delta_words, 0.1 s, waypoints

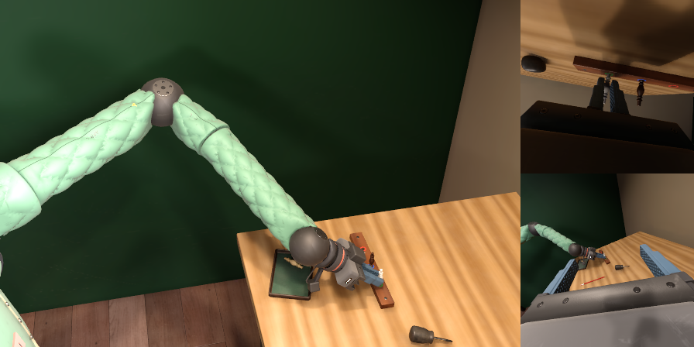R 300 873 558, 12 7 99, 99 4 -12, 110. L 260 1140 1020, 78 62 10, -12 -1 99, 12. Camera 1981, -1 63 78, 100 1 0

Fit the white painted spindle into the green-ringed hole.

R right 0 tipaway 0 L down 9 tipaway 0 close 12
